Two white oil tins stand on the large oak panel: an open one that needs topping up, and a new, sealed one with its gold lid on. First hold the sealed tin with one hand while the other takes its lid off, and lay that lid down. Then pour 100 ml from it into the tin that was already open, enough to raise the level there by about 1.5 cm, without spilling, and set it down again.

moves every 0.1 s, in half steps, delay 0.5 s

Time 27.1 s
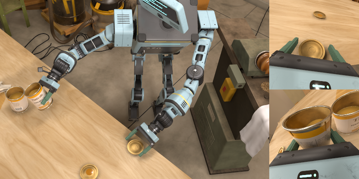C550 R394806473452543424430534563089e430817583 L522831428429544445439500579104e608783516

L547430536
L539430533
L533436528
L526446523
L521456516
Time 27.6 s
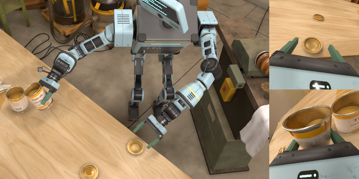C550 R394806473452543424430534563089e430817583 L535818437429544445439500579104e625758514

L514470512
L507486505
hold
hold
hold
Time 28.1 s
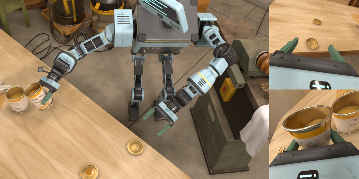C550 R394806473452543424430534563089e430817583 L544803444429544445439500579104e634741518

R491494505498500491500
R481494505497500484500
R475490507495500478500
R475486507496500475500
R478482508494500474500
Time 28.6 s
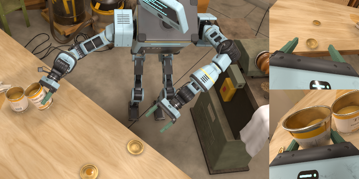C550 R394806473452543424430534563089e430817583 L545801445429544446439500580104e635739519

R482478507494500474500
R485476504497500477500
R490478503498500481500
R497486503497502484500
R500494500498502488500
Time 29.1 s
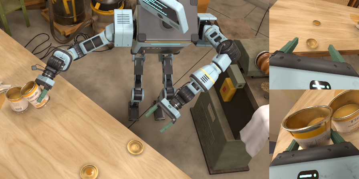C550 R388804475462549422438550561089e429815582 L545801445429544446439500580104e635739519

R503496500498500491500
R503496500498498491500
R503496500497500490500
R503496500497500490500
R503496500498500488500
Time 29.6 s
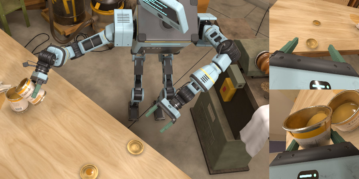C550 R386800475470553421449561560089e427812579 L545801445429544446439500580104e635739519

R501494502500500490500
R501494502498500491500
R503496500498500491500
R503496500497500490500
R503494500497500490500
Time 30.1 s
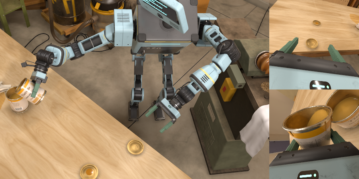C550 R387800475475554420454566559089e427812578 L545801445429544446439500580104e635739519

R501496502500500490500
R500496500498500491500
R500496500
hold
hold
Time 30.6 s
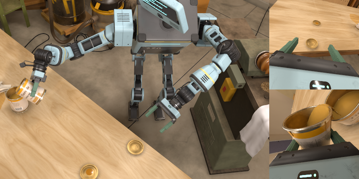C550 R387799475480555419461572558089e427812577 L545801445429544446439500580104e635739519

hold
hold
hold
hold
hold
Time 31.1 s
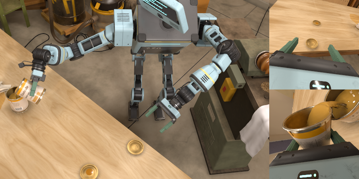C550 R387799475483555418464574557089e427811576 L545801445429544446439500580104e635739519

hold
hold
hold
hold
hold
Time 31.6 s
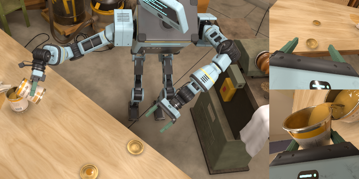C550 R387799475483555418464574557089e427811576 L545801445429544446439500580104e635739519

hold
hold
hold
R501496502500500497500
R501496502499500496500
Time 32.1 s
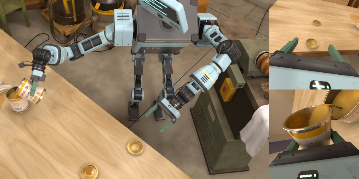C550 R387799475483555418464574557089e427811576 L545801445429544446439500580104e635739519

R500496500499500496500
R500498500499500496500
R501496502499500496500
hold
R500500500502500506500
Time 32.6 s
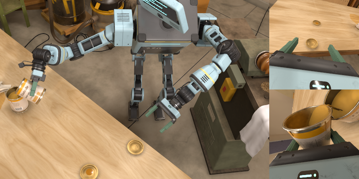C550 R387798475483555418465574557089e427811576 L545801445429544446439500580104e635739519

R500502500503500516500
R500504500502500522500
R498506501504500525500
R500508500506500526500
R503512500504500527500
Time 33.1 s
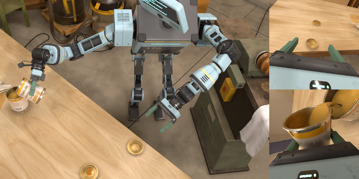C550 R387798475485555418467575557089e427811576 L545801445429544446439500580104e635739519

R506516501504500530500
R508518501504500530500
R514514499504500530500
R520510497504500530500
R529506495504500527500
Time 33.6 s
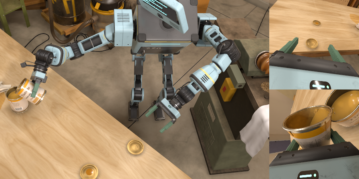C550 R387800475473554420451564560089e427812579 L545801445429544446439500580104e635739519

R532502495503500523500
R530498496504500517500
R526498497503500513500
R514498499502500509500
hold
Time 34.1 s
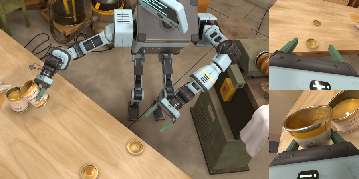C550 R391805474457547423434543562089e430816583 L545801445429544446439500580104e635739519

hold
hold
hold
hold
R506500488498496504500
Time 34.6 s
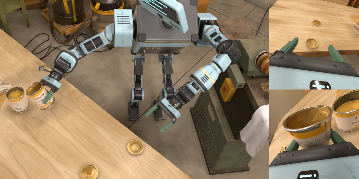C550 R396805474452543424430534563089e430817583 L545801445429544446439500580104e635739519

R513502474498490507500
R518506462499484511500
R521506452498480514500
R528510442497476518500
R531512434498474520500
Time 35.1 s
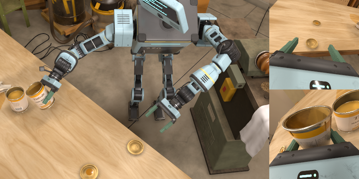C550 R396805473452543424430534563089e430817583 L545801445429544446439500580104e635739519

R532512431496472521500
R533512430496470521500
R535514428496470521500
R533514430496472521500e485462459
R531516434498472520500e488462456
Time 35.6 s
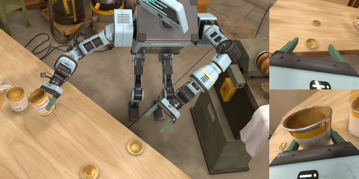C550 R403808458463536414415523547089e428814578 L545801445429544446439500580104e635739519

R529522441498474517500e495470458
R520534458497482513500e502488468
R511546478499490508500e508504481
R505544491e508512491
R503530497
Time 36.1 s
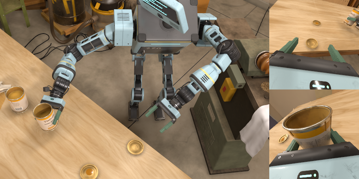C550 R412813439481528406403506521089e425806568 L545801445429544446439500580104e635739519

R503516500
hold
hold
hold
R500500500500500500520
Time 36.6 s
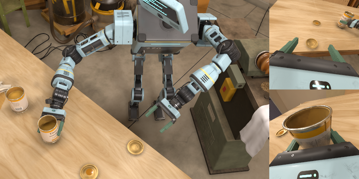C550 R415823433488526404401500512089e427806563 L545801445429544446439500580104e635740519

hold
hold
hold
R500498510
R503494526
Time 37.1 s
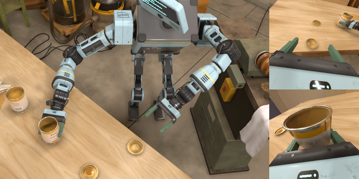C550 R415823433488526404401500512098e427807563 L545801445429544446439500580104e635739519

R504490543
R507486556
R508480568
R510472576
R510460576
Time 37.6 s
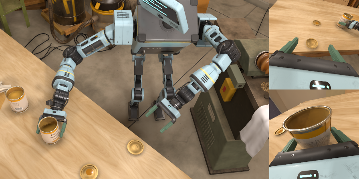C550 R415823435488526404401500513109e426807565 L545801445429544446439500580104e635740519

R510448569
R508440558e490474554
R506440546500498500500
R505446535
R503458526
